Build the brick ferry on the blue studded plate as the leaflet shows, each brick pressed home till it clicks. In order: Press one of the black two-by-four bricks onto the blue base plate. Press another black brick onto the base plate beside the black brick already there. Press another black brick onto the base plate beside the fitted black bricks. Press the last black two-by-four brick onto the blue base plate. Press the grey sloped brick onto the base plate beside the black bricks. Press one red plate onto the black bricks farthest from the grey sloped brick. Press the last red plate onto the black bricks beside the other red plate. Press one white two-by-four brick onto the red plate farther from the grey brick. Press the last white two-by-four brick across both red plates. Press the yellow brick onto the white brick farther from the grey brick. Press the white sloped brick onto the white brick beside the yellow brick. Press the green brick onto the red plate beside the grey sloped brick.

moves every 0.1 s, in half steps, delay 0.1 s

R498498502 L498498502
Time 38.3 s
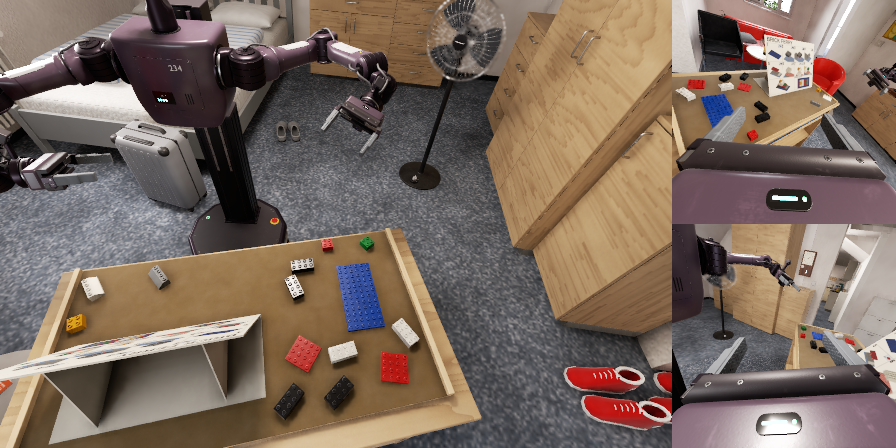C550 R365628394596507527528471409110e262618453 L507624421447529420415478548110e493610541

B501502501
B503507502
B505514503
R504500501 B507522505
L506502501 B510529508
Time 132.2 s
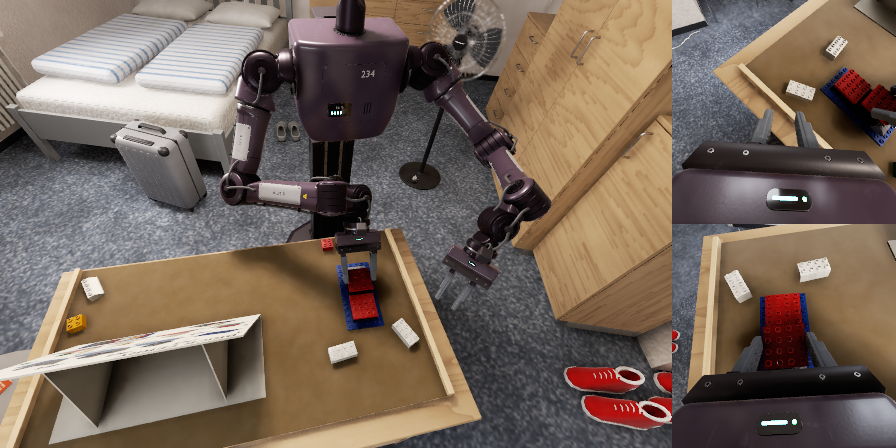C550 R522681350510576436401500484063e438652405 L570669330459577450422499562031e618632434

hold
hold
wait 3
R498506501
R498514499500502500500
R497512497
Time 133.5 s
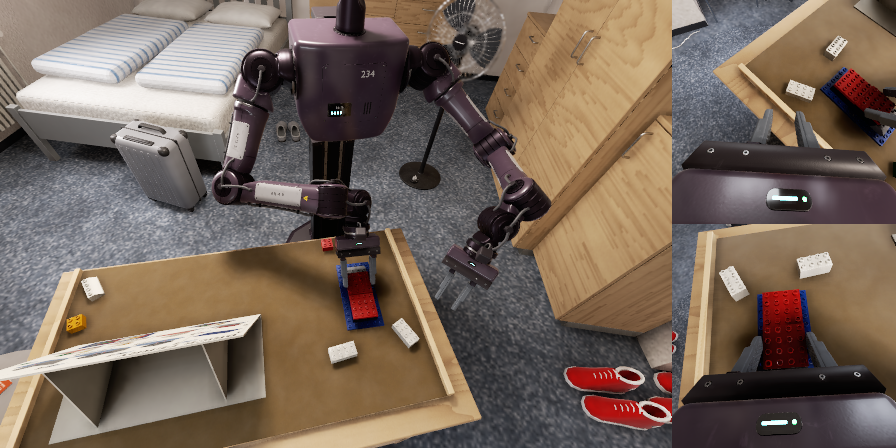C550 R522684349510576435401500485063e435648401 L570669330459577450422499562031e618632434

R499506502
R499502502
hold
hold
hold
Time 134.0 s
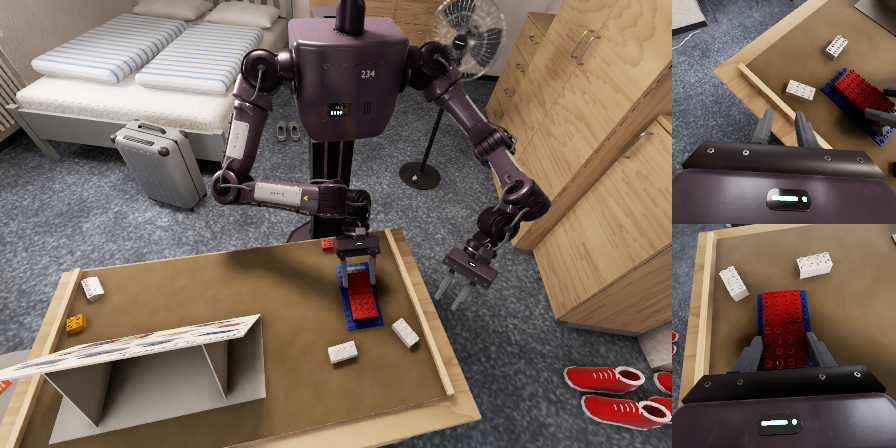C550 R522684349510575435401500485063e435648401 L570669330459577450422499562031e618632434

hold
hold
hold
R499498502500500500500
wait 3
R499498502500500500510
R499498502500500500508
hold
hold
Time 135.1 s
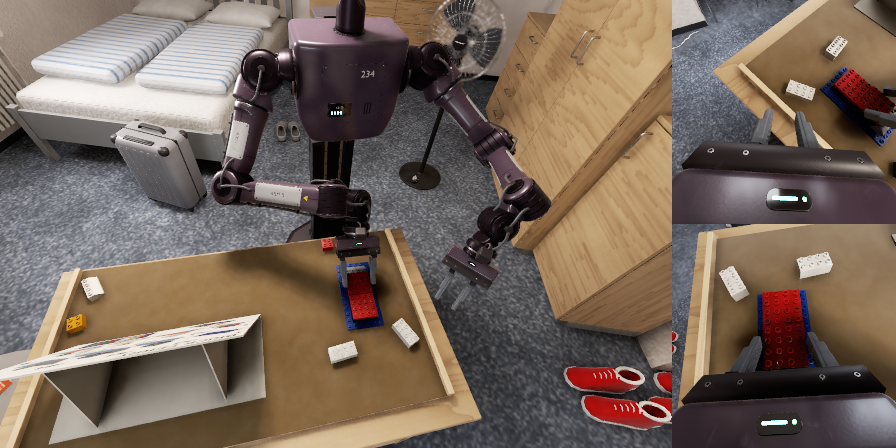C550 R522684349510575435401500485072e435648401 L570669330460577450422499562031e618632434

R498494501
R499482502
R499478502
R499486502
hold
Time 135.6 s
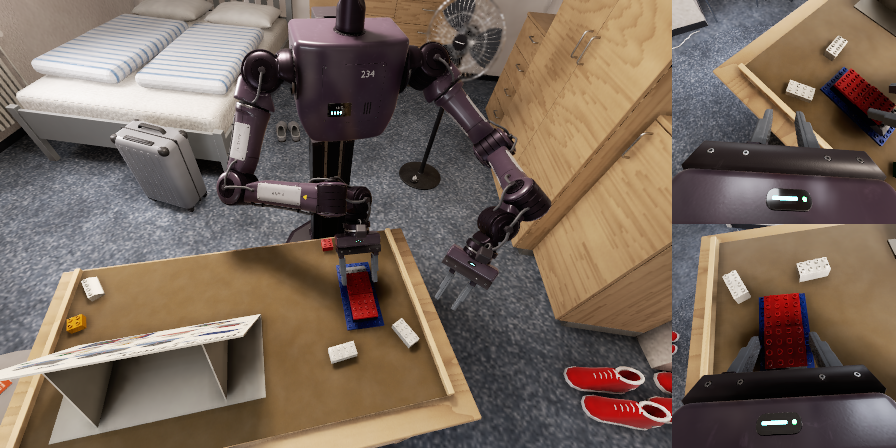C550 R522681349510576435401500485071e437651404 L570669330459577450422499562031e618632434

hold
hold
hold
R499498502500500500461
hold
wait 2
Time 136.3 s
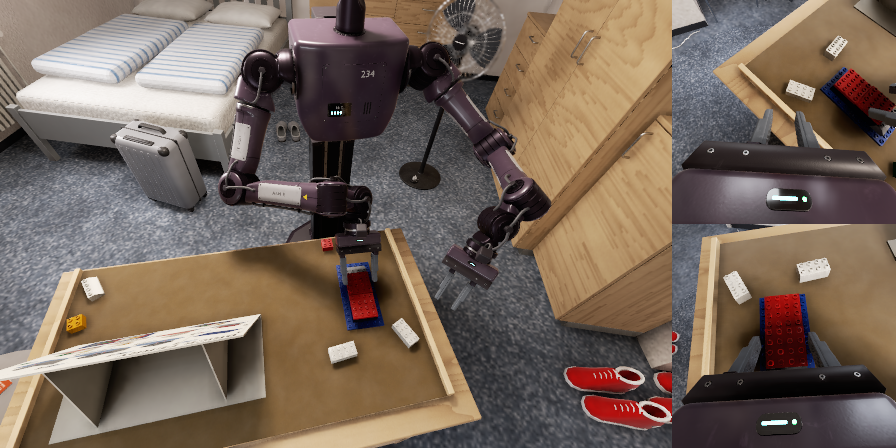C550 R522681349510576435401500485068e438652405 L570669330459577450422499562031e618632434

hold
hold
R496502501
R496508501
R499514502
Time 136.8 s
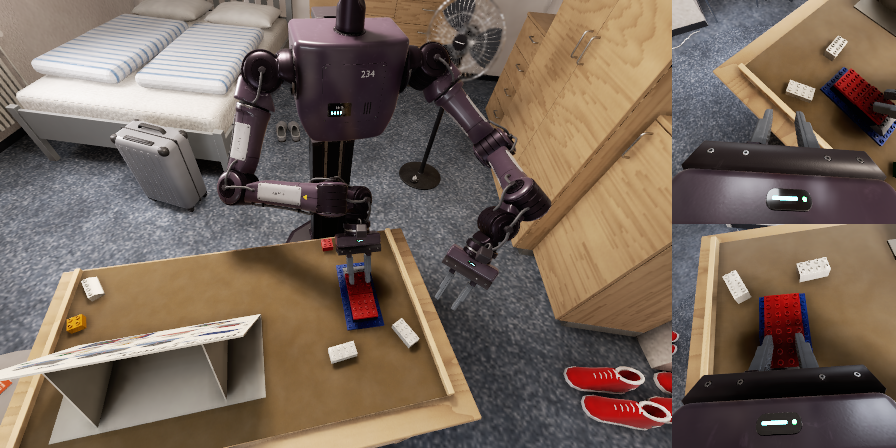C550 R521682349510576435401500485032e438651404 L570669330459577450422499562031e618632434

R499520502
R498524501
R498536501
R498542501
hold
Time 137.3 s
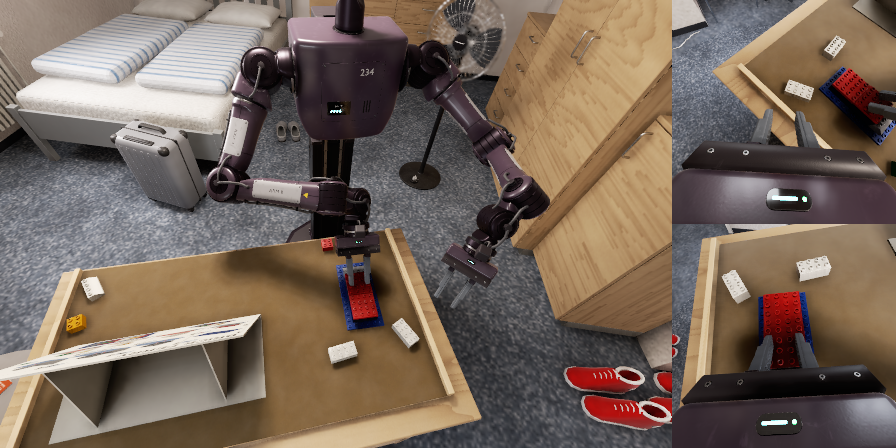C550 R522683349510573433401501486032e434645399 L570669331460577450422500563031e618632434

hold
hold
hold
R498514501
R498494501
R498478501
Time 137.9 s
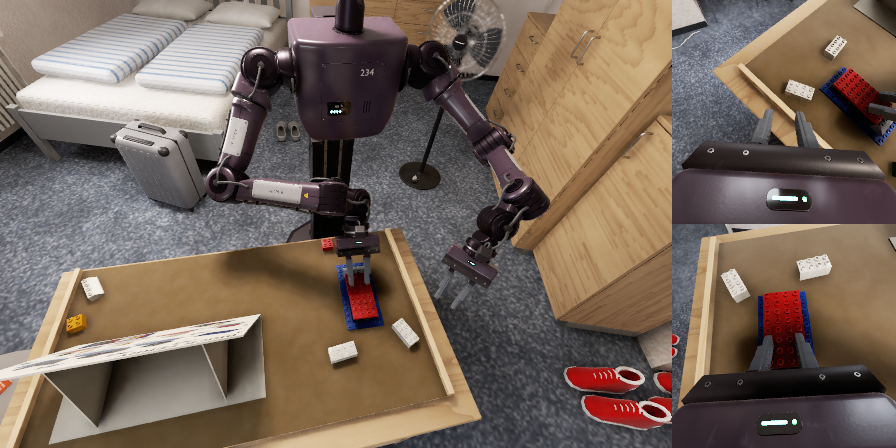C550 R522684349510574433401500485032e434646399 L570669330460577450422499562031e617632434

R499468502
R496478507
hold
hold
hold
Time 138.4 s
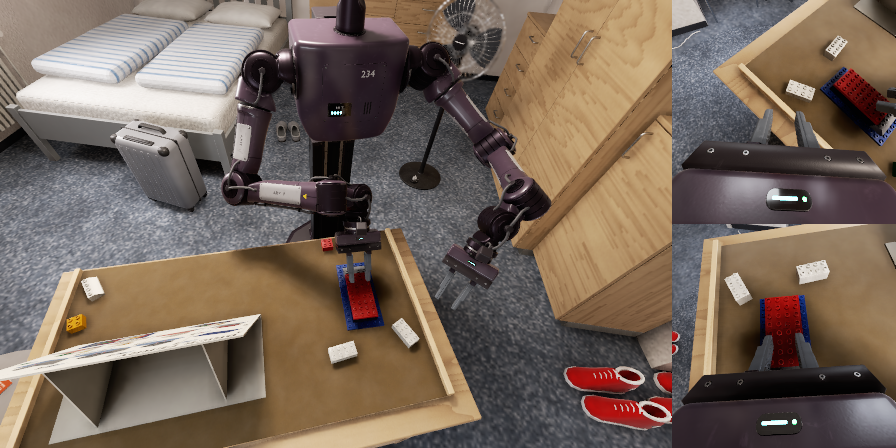C550 R522680350510575435401500485032e439653406 L570669330460577450422500562031e618632434

hold
R499498502
R496490493500500500540
R491476476500496500540
R483472451500494500540e490486482
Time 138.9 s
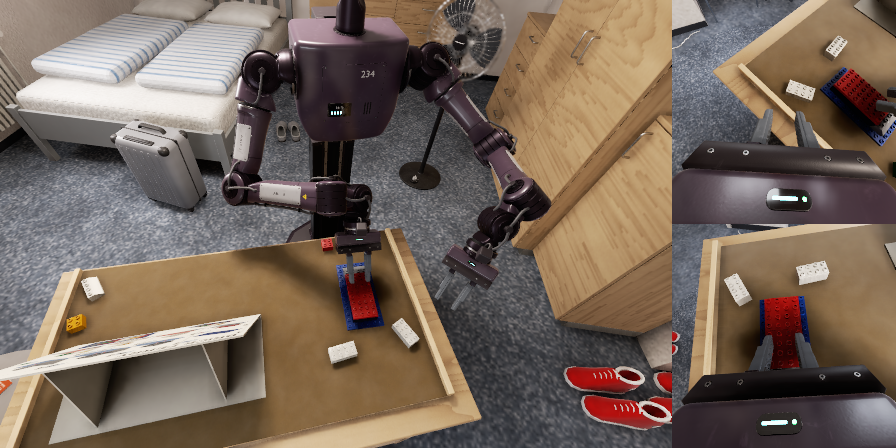C550 R521679348510576435401500485032e440653406 L570669330459577450422499563031e618632434

R476476422498492499540e464456459
R470484402498490499540
R466492393498490499532
R467498397498490499500
R471502411498490499500
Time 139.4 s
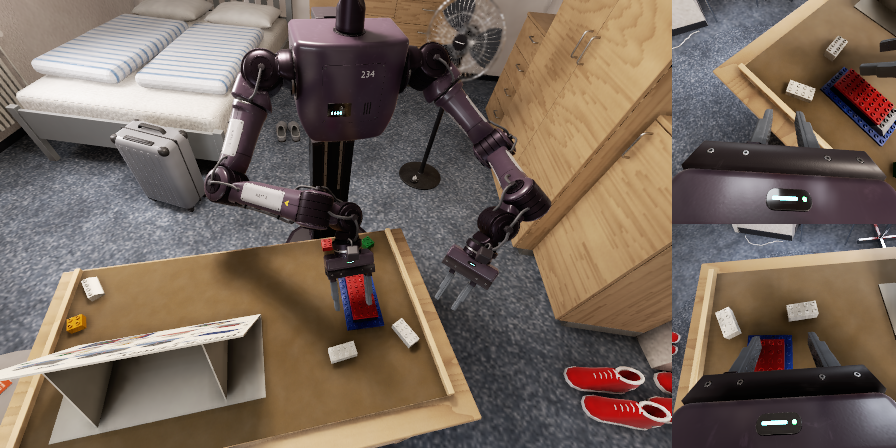C550 R515675326515575435403500478072e432642396 L570669330460577450422499562031e618632434

R479508431499492498500
R486514454
R491516478498498501500
R496512493498498501500
R498506501
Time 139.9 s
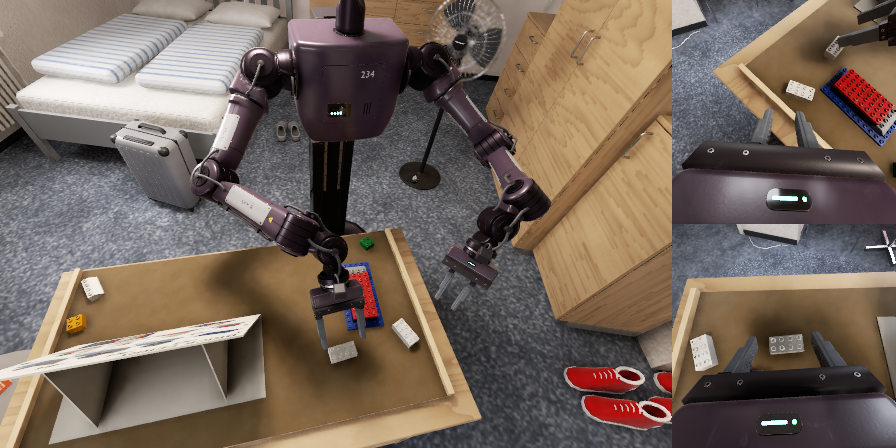C550 R510678309519574436404500472078e428635392 L570669330460577450422499562031e618632434

hold
hold
hold
hold
R501518496
R502536491
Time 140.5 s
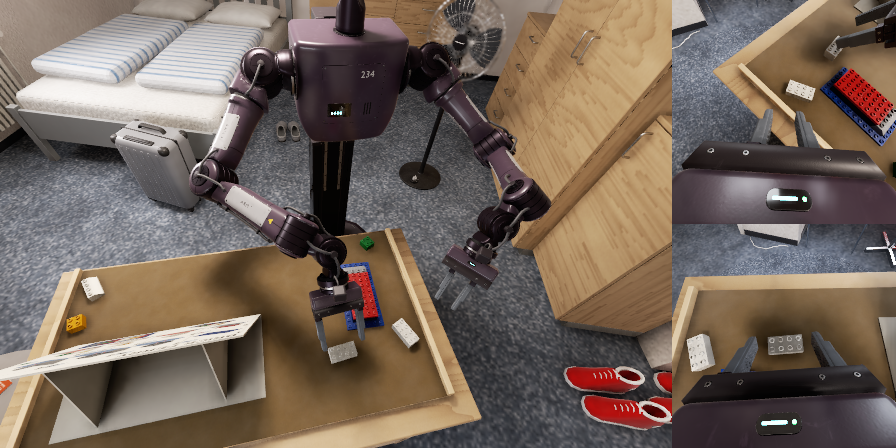C550 R510679308519574436404500472078e428635392 L570669330460577450422499562031e618632434

R502540493
R501538496
R500528500
R501516502
R499508502
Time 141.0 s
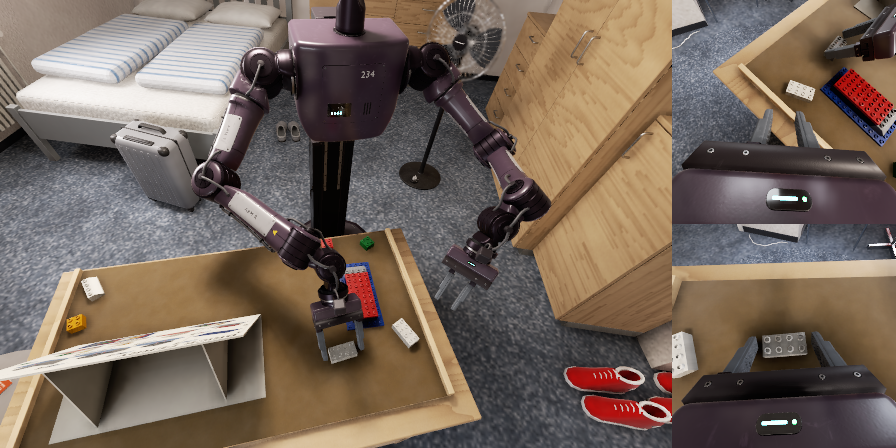C550 R511689306519574436404500472078e429636393 L570669330460577450422499562031e618632434

R499502502
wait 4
R500498500
hold
hold
hold
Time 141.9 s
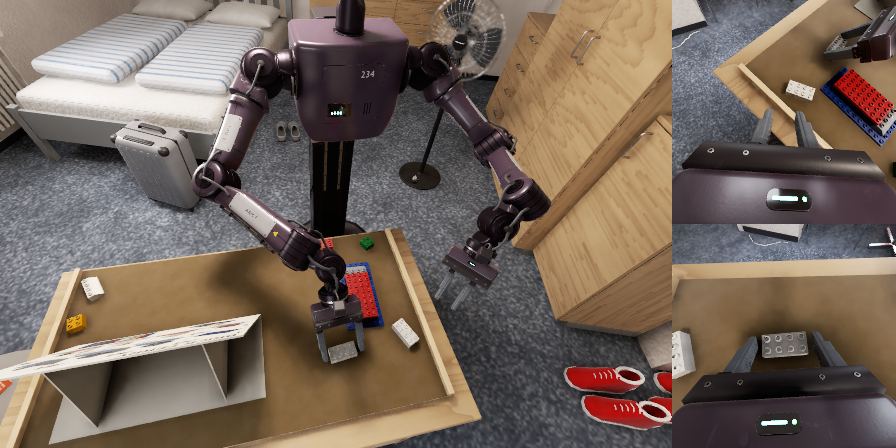C550 R511690306519574436404500472078e429636393 L570669330460577450422499562031e618632434

R499498502500500500460
R499498502500500500460
R499498502500500500460
hold
R501498502500500500460
R501498502500500500490
R499484502500500500490
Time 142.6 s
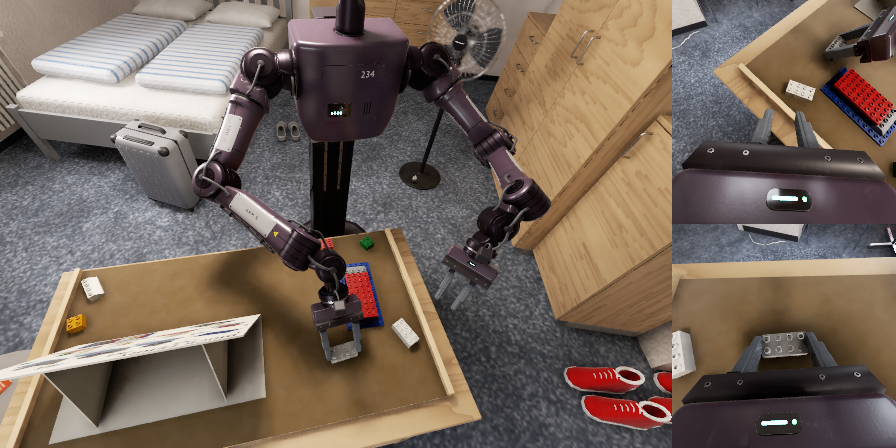C550 R511690306519574436404500472062e430636393 L570669330460577450422499562031e618632434

R498462501500500500490
R504448513e504502501
R514448538500504500500
R527458567500510500500
R536468591500512500500
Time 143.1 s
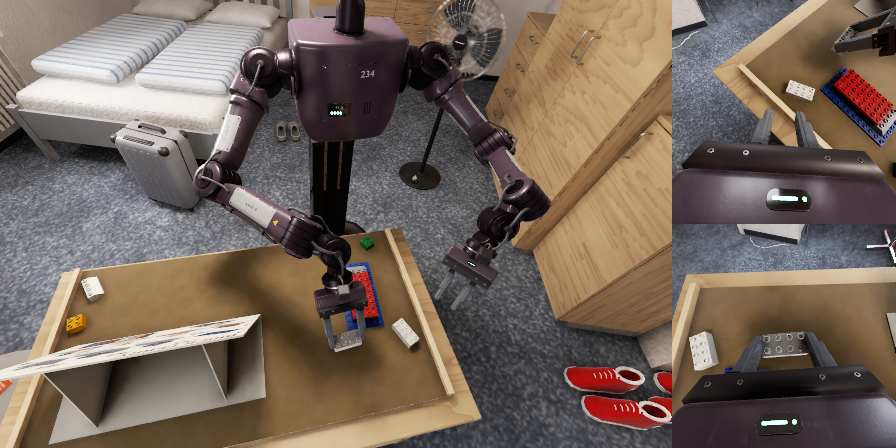C550 R513681310519574436404500472062e430636393 L570669330460577450422499563031e618632434

R542478598500512500500
R537490589500512500500
R530502570500510500500
R519512549501508502500
R508516527
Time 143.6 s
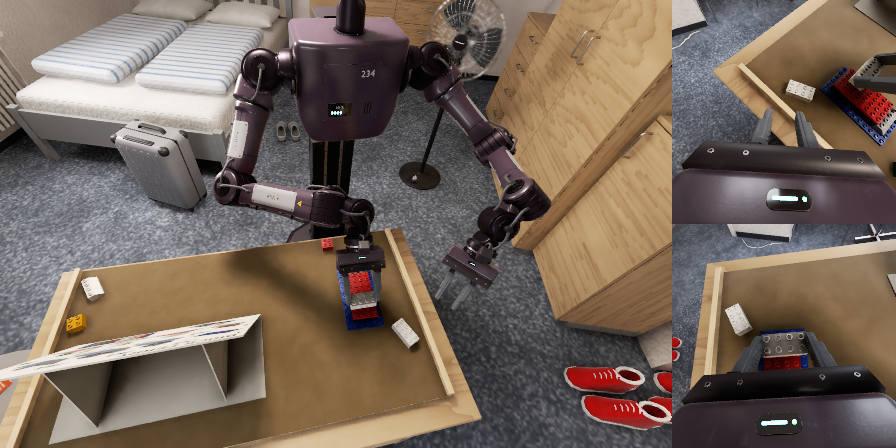C550 R523676334511574434401500483062e437646399 L570669330459577450422499562031e618632434

R502514512500502500500
R499508502
hold
R499498502
hold
hold
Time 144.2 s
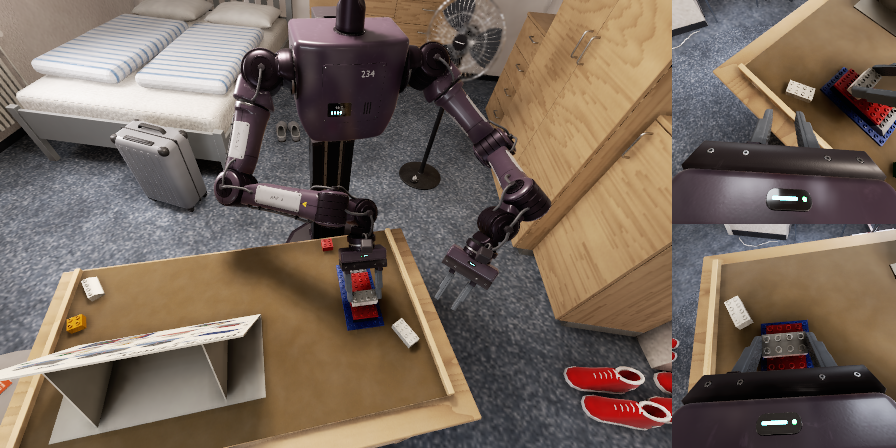C550 R524679336510574434401500485062e438647399 L570669330459577450422499563031e618632434

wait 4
R500502492
R501508483
R500506487
R499504498
R499504502
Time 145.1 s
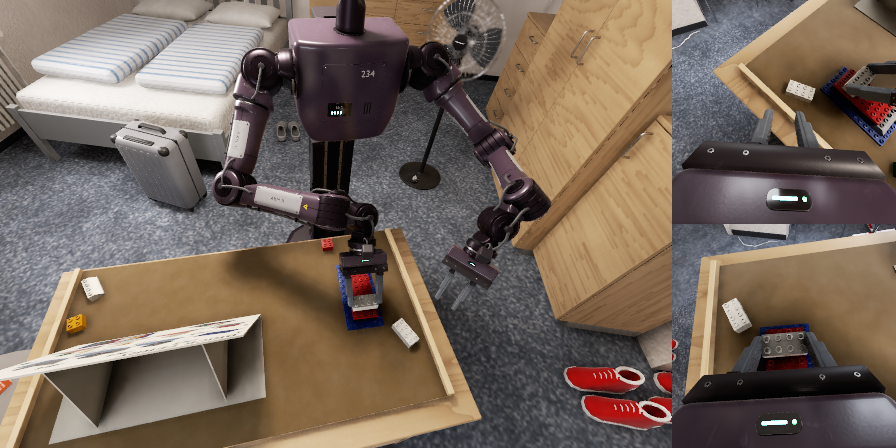C550 R524680333510574434401500485062e438645397 L570669330460577450422499562031e618632434

R497506503
R497510503502500499500
R497520503
R497530503504500501500
R497538503
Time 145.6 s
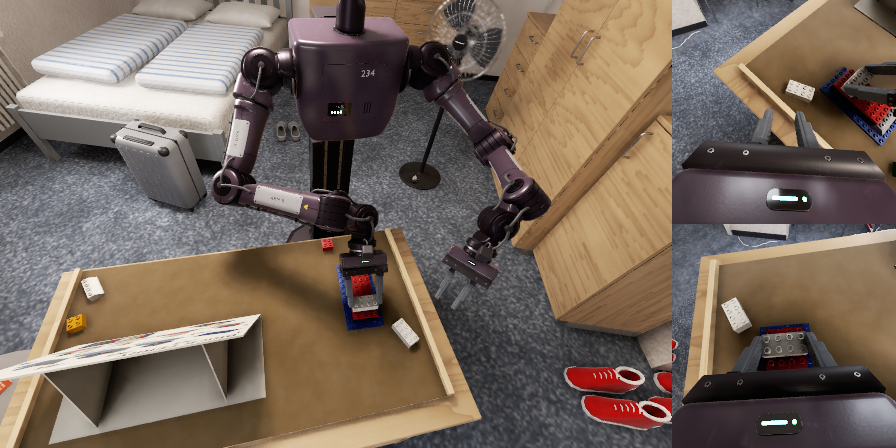C550 R524681334510574433401499485062e438643396 L570669330460577450422500562031e618632434

R497540503
R497538503
R497524503506500500500
R496512501504500499500
R496508501
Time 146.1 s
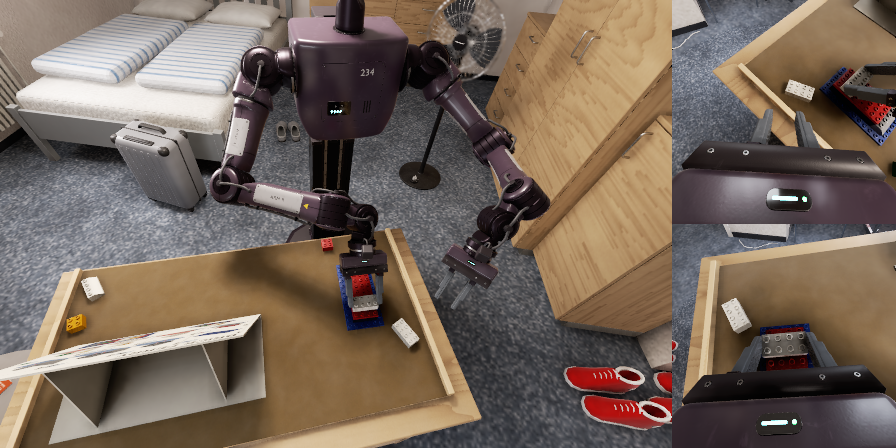C550 R524681334510574433401500485062e437643396 L570669330459577450422500563031e617632434

hold
hold
hold
hold
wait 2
R497500503
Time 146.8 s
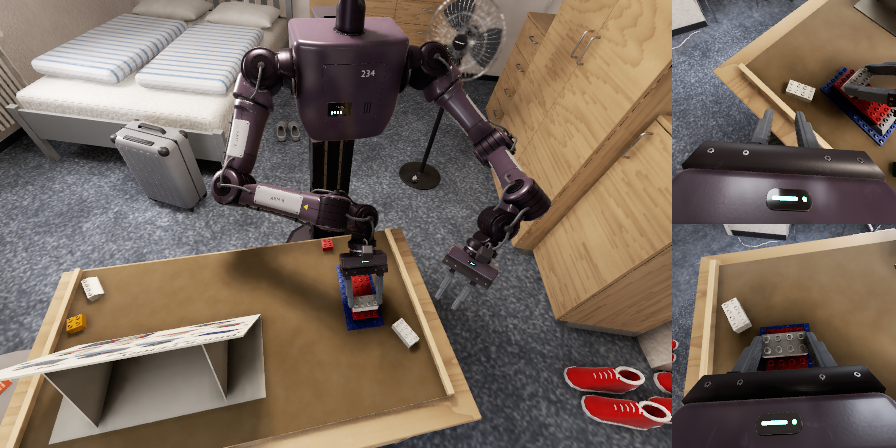C550 R524681333510574434401500485062e438644396 L570669330459577450422499562031e618632434

R497494503
R499492502
R499492502
hold
hold
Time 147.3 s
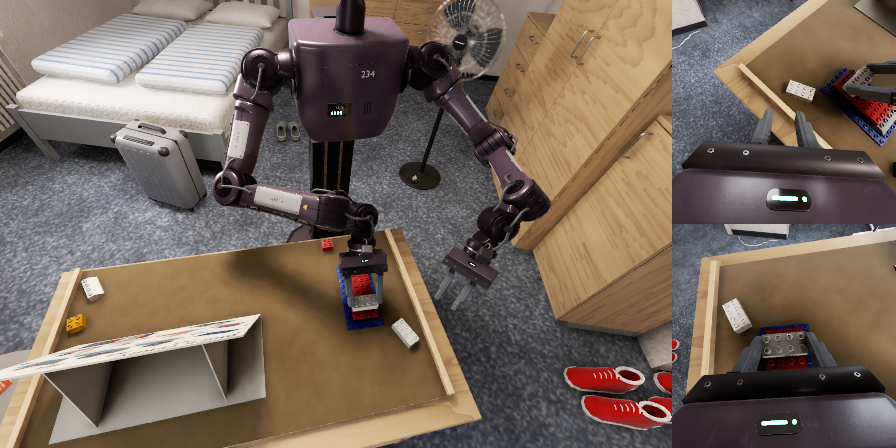C550 R524680334510574434401500485062e438645397 L570669330459577450422499562031e618632434

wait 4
R499500502
R499504502
R498504501
R496506501
R497512503
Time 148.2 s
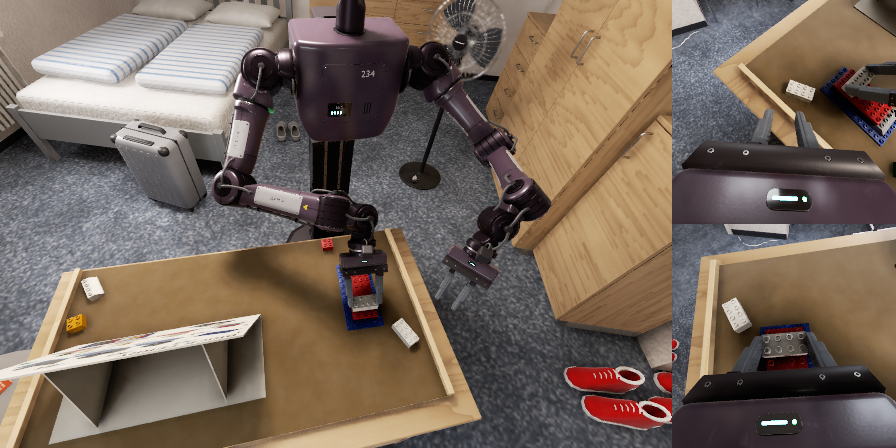C550 R524681333510574434401500485062e438644397 L570669330460577450422499562031e618632434

R499520502502500501500
R499528502
R499536502
R497536503506500500500
R497530503
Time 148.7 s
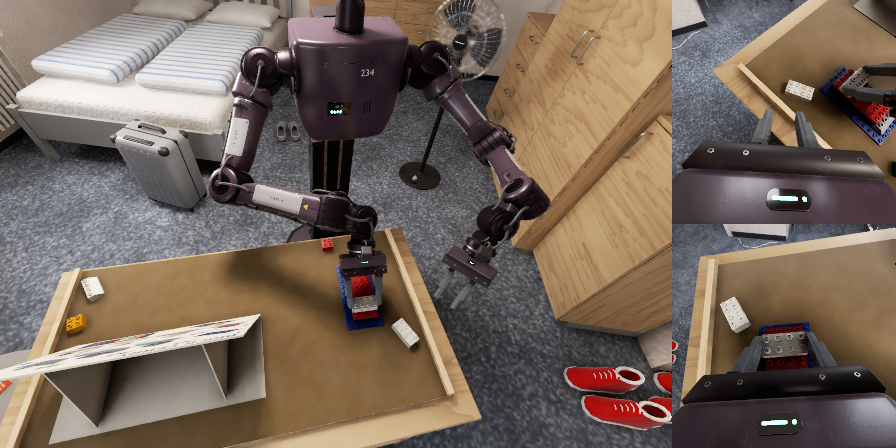C550 R524682333510574433401500486062e437642395 L570669330460577450422500563031e618632434

R497516503504500501500
R499504502502500501500
R499500502
hold
hold
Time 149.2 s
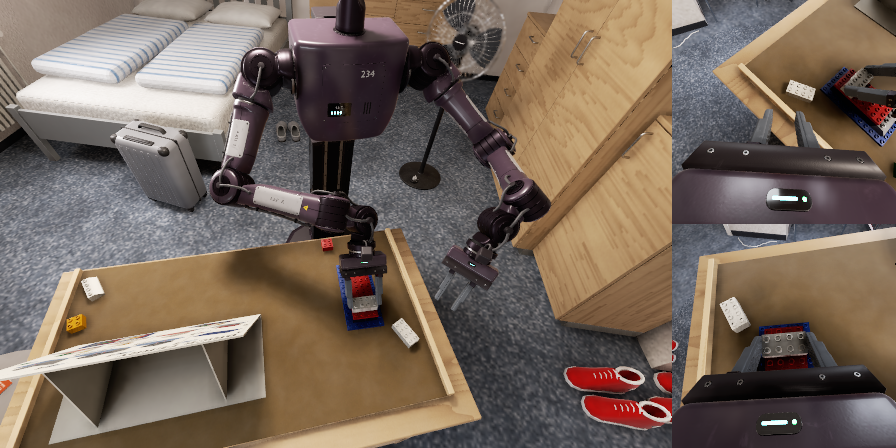C550 R524682333510574434401500486062e437643396 L570669329459577450422499562031e618632434

hold
R499500502500500500514 L499498502500500500540
L499498502500500500540
L498498501500500500540
L498500501500500500539
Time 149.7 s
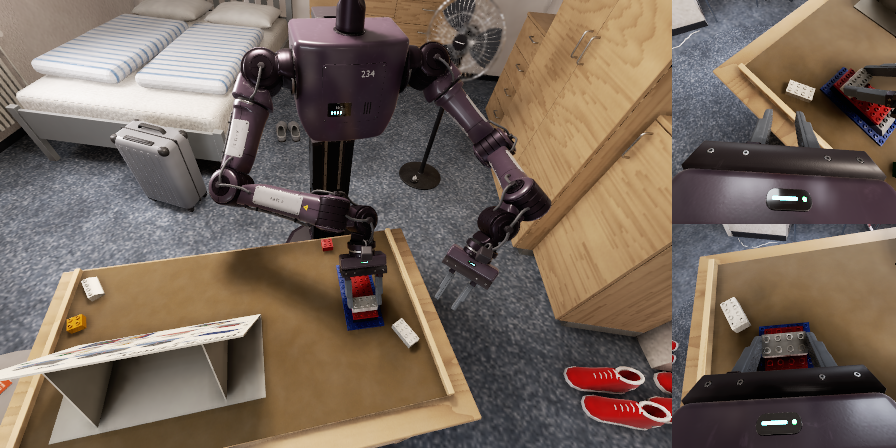C550 R524682333510574433401500486062e437643396 L570669330459577450422499562038e618632434

hold
hold
hold
hold
R498494501 L499496502
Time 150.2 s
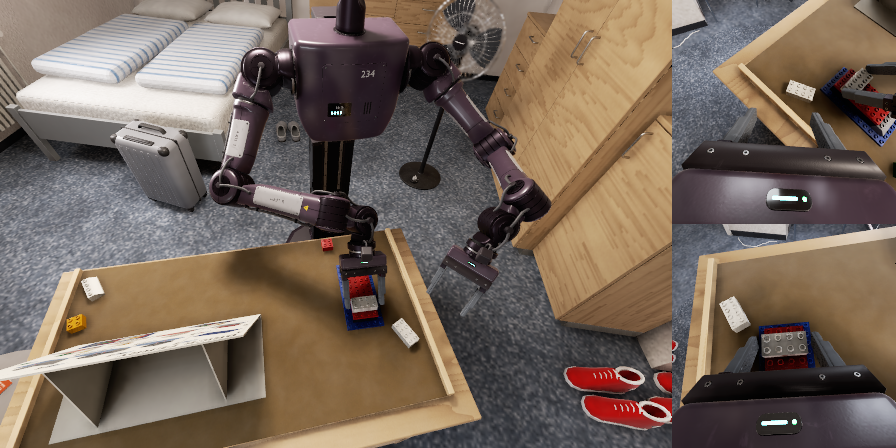C550 R524683334510574433401500486076e437643396 L570669330459577450422499562077e618632434

R499474502 L497494503498502499500
R494454502 L496490501498504501500
R473444500500506500500 L494486502500504500500
R445444498500514500500 L489482499500504500500
R410454494500520500500 L484486496500506500500
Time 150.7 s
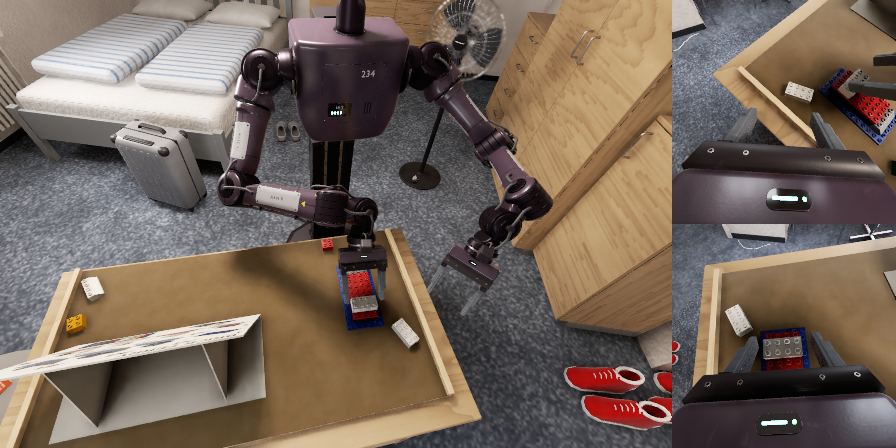C550 R523676333509574433401500486076e441648400 L570668330458576450423500564077e618631433

R383466492500524500500 L481488493500506500500
R370476491500526500500 L479492492500506500500
R368482492501526502500e479526554 L479494492498504501500
R370486491499524502500e470516545 L481496493498504501500
R370488493498524501500e473510533 L481498493500506500500
